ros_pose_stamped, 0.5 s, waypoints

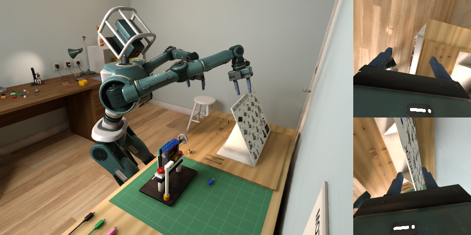R 657 -52 293, 30 -17 -94, 82 -45 34, 50. L 423 254 220, 17 29 -94, 86 -50 0, 100. Base. Camera 343 -1138 637, -3 91 -42, 100 4 3
right_pose: {position: {x: 0.6570, y: -0.0524, z: 0.2928}, orientation: {x: 0.847, y: 0.502, z: 0.089, w: 0.151}}
right_gripper: {position: 0.0496}
left_pose: {position: {x: 0.4227, y: 0.2536, z: 0.2205}, orientation: {x: -0.854, y: -0.490, z: -0.149, w: 0.087}}
left_gripper: {position: 0.0995}
base: {forward: 0.0000, left: 0.0000, turn_left: 0.000}

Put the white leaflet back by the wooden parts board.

right_pose: {position: {x: 0.6337, y: -0.0612, z: 0.3100}, orientation: {x: 0.847, y: 0.501, z: 0.089, w: 0.151}}
left_pose: {position: {x: 0.4226, y: 0.2537, z: 0.2208}, orientation: {x: -0.854, y: -0.490, z: -0.149, w: 0.087}}
base: {forward: 0.0000, left: 0.0002, turn_left: 0.000}
